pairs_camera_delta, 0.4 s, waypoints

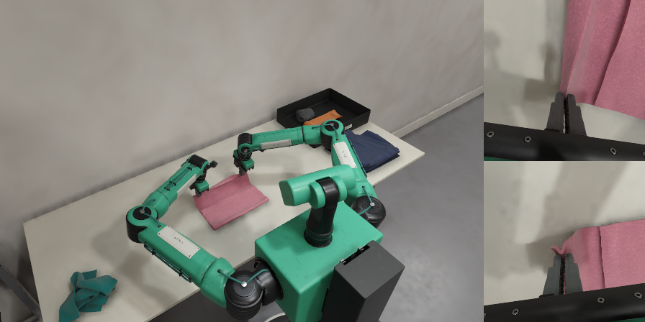R 1 56 1650, -8 65 76, 55 66 -51, 4. L -199 149 1551, -8 64 77, 56 67 -50, 4. Base. Camera 2039, -3 -76 -65

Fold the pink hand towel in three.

R: position x=+19 y=+3 z=-37 rotation rx=+6.2 ry=-3.0 rz=+3.2 grip=-4 | L: position x=+19 y=+3 z=-36 rotation rx=+6.3 ry=-3.0 rz=+3.2 grip=-4 | base forward=+0 left=+0 turn_left=+0.0
